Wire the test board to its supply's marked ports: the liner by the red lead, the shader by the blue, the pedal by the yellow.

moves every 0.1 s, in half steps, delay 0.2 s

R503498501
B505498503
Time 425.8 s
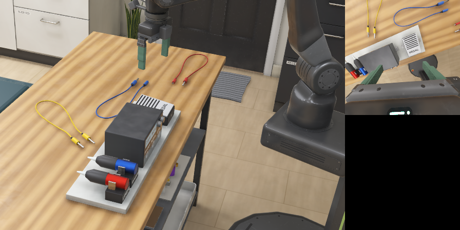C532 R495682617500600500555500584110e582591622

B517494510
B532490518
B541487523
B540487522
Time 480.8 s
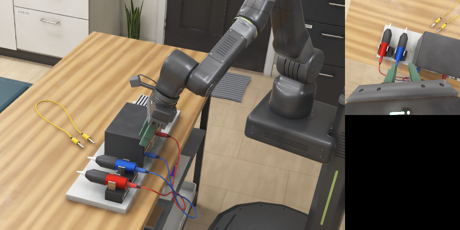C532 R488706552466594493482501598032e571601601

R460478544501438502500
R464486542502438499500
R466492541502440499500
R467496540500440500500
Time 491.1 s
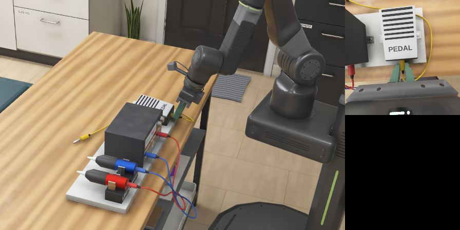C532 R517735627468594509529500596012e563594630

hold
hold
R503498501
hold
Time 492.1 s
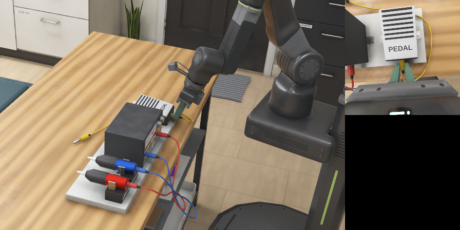C532 R517735627468594510529500596012e563594631

R503498501500500500516
hold
hold
hold
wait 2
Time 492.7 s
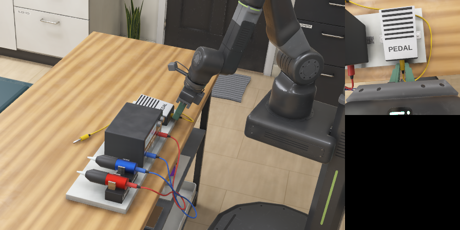C532 R517735627468594510529500596028e564594630

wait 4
R499500503
hold
hold
hold
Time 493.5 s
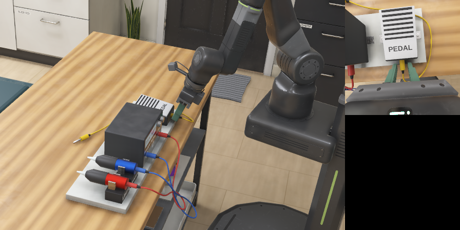C532 R516735627468594510529500596028e563594630

R514478496
R525456495501500502503
R523442491501498502500
R512440489500494500500
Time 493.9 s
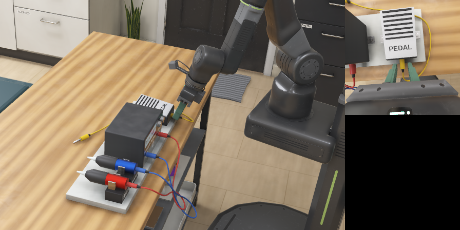C532 R519729626467594510529500596028e570591629

R505438485500492500500
R476438482500484500500
R433436476500474500500
R402446471502466499500
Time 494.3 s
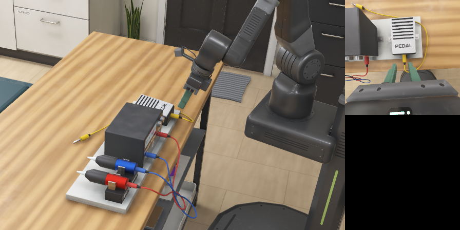C532 R517716622466594506519501598031e585585631

R391460468502460499500
R387474468500458500500
R385482469500458500500
R385490469501458502500
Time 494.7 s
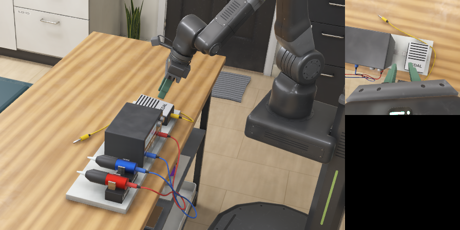C532 R493708615466594496491501600031e579587631

R386496466501456502500
R386500466500454500500
R387506468500454500500
R395522470499450503500
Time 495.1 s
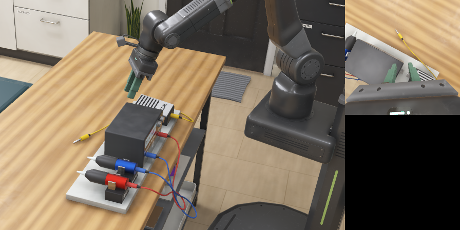C532 R472708608469594487463500593031e562596627

R404542470499448503500
R427566477501454502500
R453586486500462500500
R473580493498476501500
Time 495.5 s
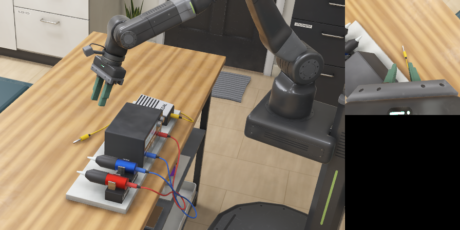C532 R450719602476594477431500572031e543610624

R481558495499490503500
R491530496
R497512499
R501500502500500500500
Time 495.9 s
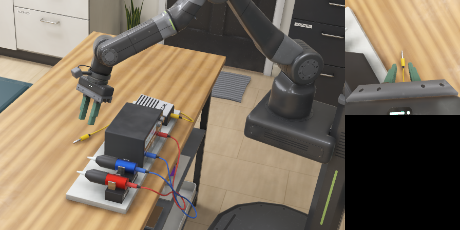C532 R446730601477594475425500567031e535620623

hold
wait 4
R504496500
hold
hold
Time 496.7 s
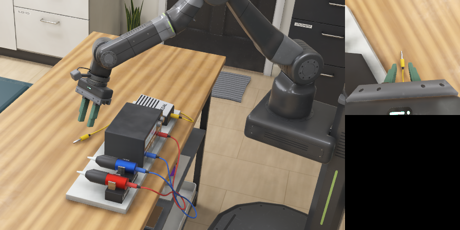C532 R446731601477594475425500567031e534620623

hold
R500514500500498500497
R499532498
R499546498
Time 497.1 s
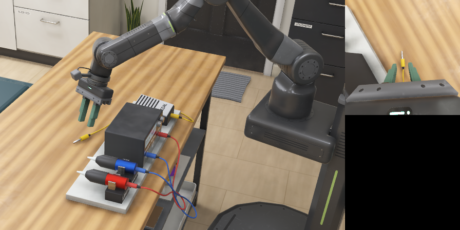C532 R446733601478594474425500566031e534621623

R502548499
R502538499
R503526501
R503512501
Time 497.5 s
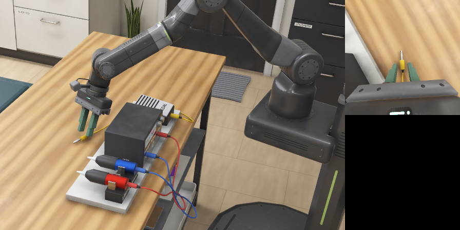C532 R445742600478594474425500566028e530626621

hold
hold
R503496501498500501472
hold
